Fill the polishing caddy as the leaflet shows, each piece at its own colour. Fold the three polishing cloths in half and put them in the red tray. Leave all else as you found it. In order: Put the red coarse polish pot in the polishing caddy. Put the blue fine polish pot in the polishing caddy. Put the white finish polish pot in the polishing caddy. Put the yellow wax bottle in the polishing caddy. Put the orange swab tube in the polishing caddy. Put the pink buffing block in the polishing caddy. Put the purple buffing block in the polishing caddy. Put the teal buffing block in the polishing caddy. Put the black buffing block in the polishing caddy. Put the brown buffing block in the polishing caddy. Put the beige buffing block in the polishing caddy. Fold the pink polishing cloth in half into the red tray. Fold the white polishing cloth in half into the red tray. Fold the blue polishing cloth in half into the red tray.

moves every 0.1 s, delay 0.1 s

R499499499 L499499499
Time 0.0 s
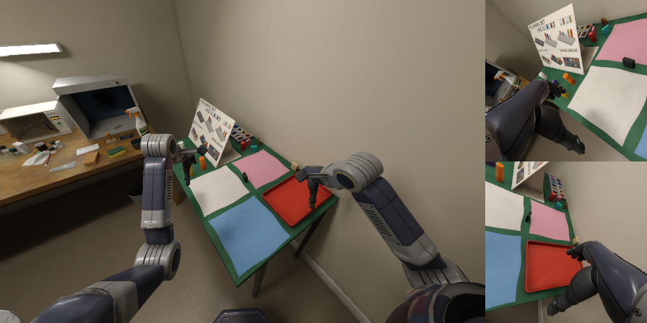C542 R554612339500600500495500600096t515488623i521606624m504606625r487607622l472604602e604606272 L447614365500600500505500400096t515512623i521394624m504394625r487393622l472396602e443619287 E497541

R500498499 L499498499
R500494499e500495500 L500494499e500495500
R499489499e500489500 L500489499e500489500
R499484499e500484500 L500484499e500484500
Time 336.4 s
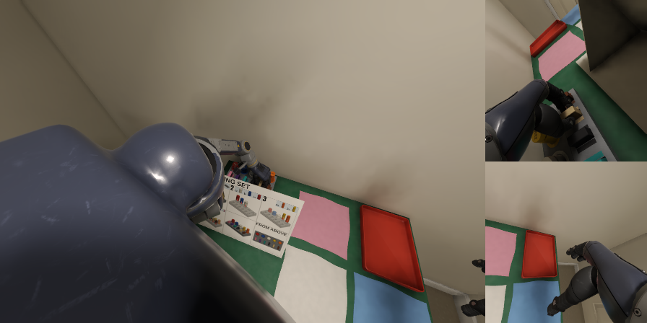C552 R620606250500600500579500562096t515488623i521606624m504606625r487607622l472604602e596601171 L522686357502600495411504545010t515468624i524443625m506444625r490457556l478458551e446593340 E552552

L500503499
L499503499
L499502499
L499501499
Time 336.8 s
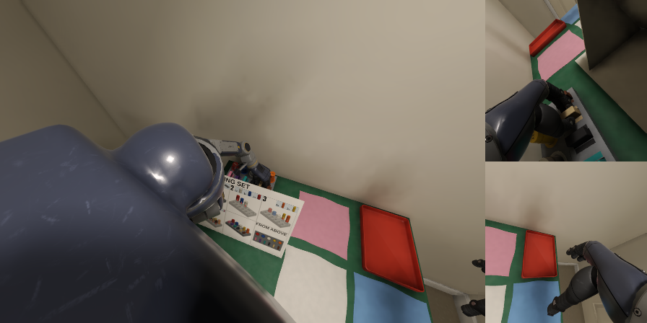C552 R620606250500600500579500562096t515488623i521606624m504606625r487607622l472604602e596601171 L522687357502600495411504545010t515468624i524443625m506444625r490457556l478458551e446594340 E552552

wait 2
Lt500493498i499503499m500504498
Lt501500500i500501500m500501500
Lt500502500i500498500m500498500
Lt500503500i500497500m500497500
Lt500503500i500496500m500496500
L500500499t500502500
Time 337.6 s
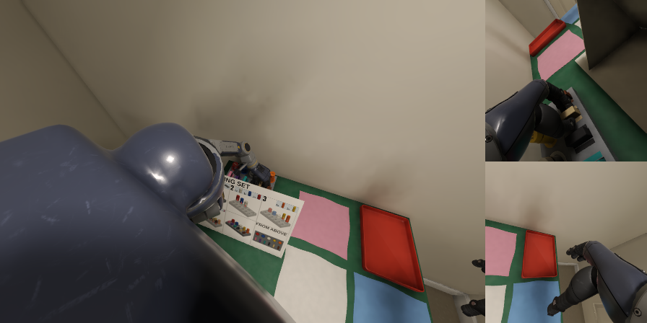C552 R620606250500600500579500562096t515488623i521606624m504606625r487607622l472604602e596601171 L522688357502600495411504545014t515470624i524441625m506442625r490457556l478458551e446594340 E552552

Lt500499500i500498500m500498500
hold
Li500499500m500497500r500501502l500501501
Li500499500m500497500r500502504l500501503
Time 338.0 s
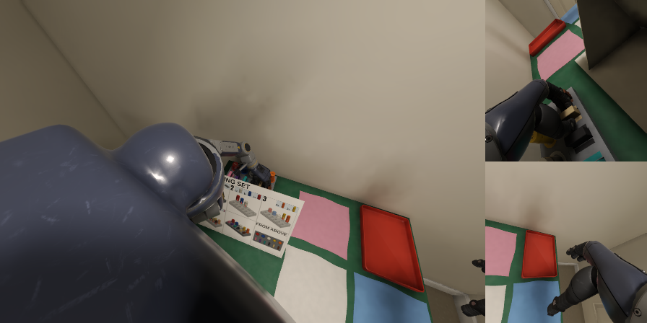C552 R620606250500600500579500562096t515488623i521606624m504606625r487607622l472604602e596601171 L522688356502600495411504545017t515471624i524438625m506439625r490457556l478458551e447594339 E552552

Ll500501504
Ll501501503
Lr500500502l501501502
Lr500500502
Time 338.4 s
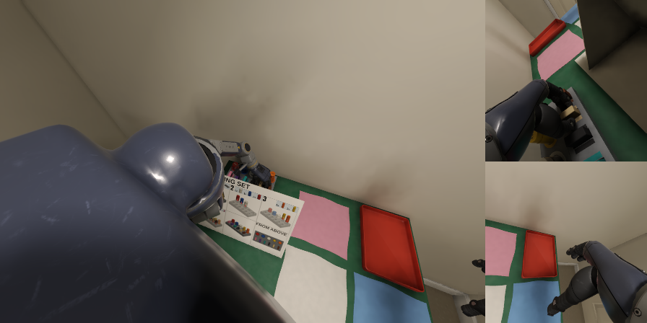C552 R620606250500600500579500562096t515488623i521606624m504606625r487607622l472604602e596601171 L522688357502600495411504545018t515470624i524437625m506437625r490459560l478460555e447594339 E552552

Ll500500502
Lr500500502l500500502
Lr500500502
Lr500500502l500500501
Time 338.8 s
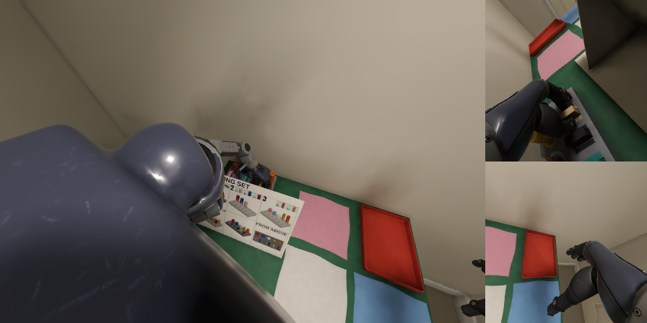C552 R620606250500600500579500562096t515488623i521606624m504606625r487607622l472604602e596601171 L522688357502600495411504545019t515470624i524437625m506437625r490459562l478460557e447594339 E552552

Li500499500r500500502l500500501
L500498499
L500493500l501500501
L499488500
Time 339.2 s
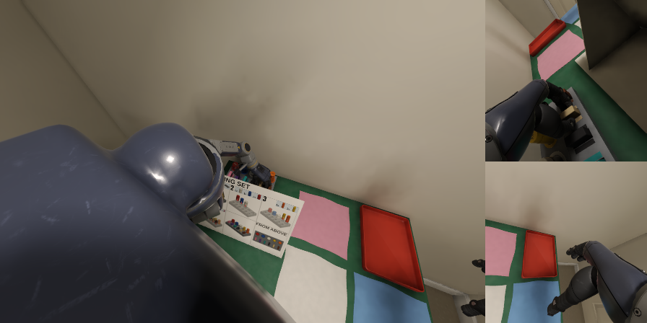C552 R620606250500600500579500562096t515488623i521606624m504606625r487607622l472604602e596601171 L522688356502600495411504545019t515470624i524436625m506437625r490459564l478460558e447594339 E552552

L499483499r500501501
L499479499501500500500t500504500i500497500m500496500l500501501
L500477500502497501500e490486502
L502478500503495501500t500504500i500496500m500496500
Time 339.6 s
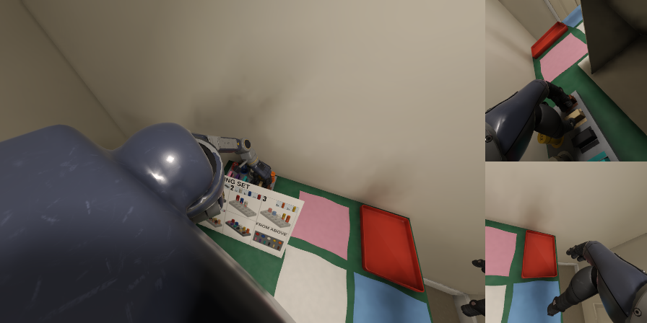C552 R620606250500600500579500562096t515488623i521606624m504606625r487607622l472604602e596601171 L522681357502600496411504545020t515471624i524435625m506436625r490460565l479460559e444589341 E552552

L504481501503495501500t500503500i500497500m500497500
L503485501502495501500
L502492500
hold
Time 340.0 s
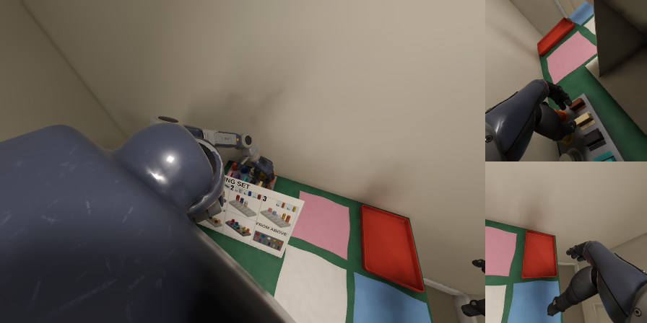C552 R620605250500600500579500562096t515488623i521606624m504606625r487607622l472604602e596601171 L524673358500600500408500538029t515475624i524431625m506431625r490460566l479461559e441583342 E552552

hold
hold
B502497500
B506491500
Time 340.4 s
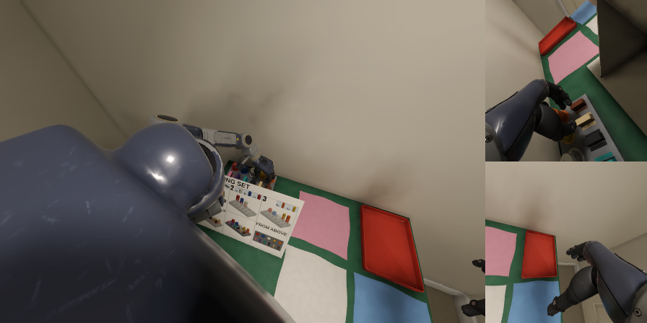C552 R620605250500600500579500562096t515488623i521606624m504606625r487607622l472604602e596601171 L524672357501600500407500538030t515475624i524431625m506431625r490460566l479461559e440582342 E552552

L501499499 B513481500
B519471501
B525462501
R505502497 B530456500
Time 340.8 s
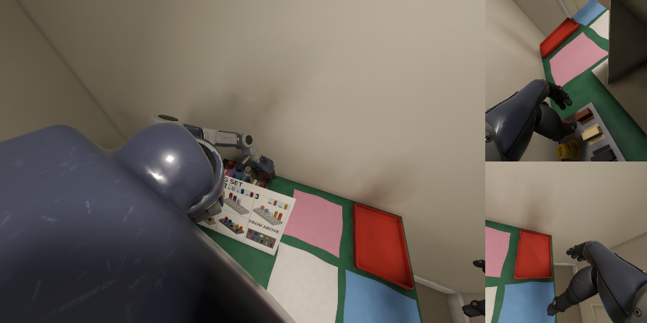C552 R621605250500600500579500562096t515488623i521606624m504606625r487607622l472604602e596601171 L525672357501600500407501538030t515475624i524431625m506431625r490460566l479461559e441582342 E552552

B533451500
B535448501
B535447501
B534449501
